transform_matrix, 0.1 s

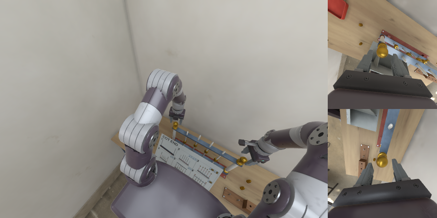R 433 -229 320, -1 0 -100, 91 41 -1, 54. L 434 219 320, 1 0 -100, 29 -96 0, 54. Base. Camera 8 42 976, 55 36 -76, 55 -84 0
right matrix: -0.407 0.913 -0.009 0.433 0.913 0.407 -0.002 -0.229 0.002 -0.009 -1.000 0.320; gripper: 0.054
left matrix: 0.957 0.290 0.009 0.434 0.290 -0.957 0.000 0.219 0.008 0.003 -1.000 0.320; gripper: 0.054
base: 0.000 0.000 0.000

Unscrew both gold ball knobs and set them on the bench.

right matrix: 0.027 1.000 -0.010 0.433 1.000 -0.027 0.003 -0.229 0.002 -0.010 -1.000 0.320
left matrix: 0.957 0.290 0.008 0.434 0.290 -0.957 0.000 0.218 0.008 0.003 -1.000 0.310
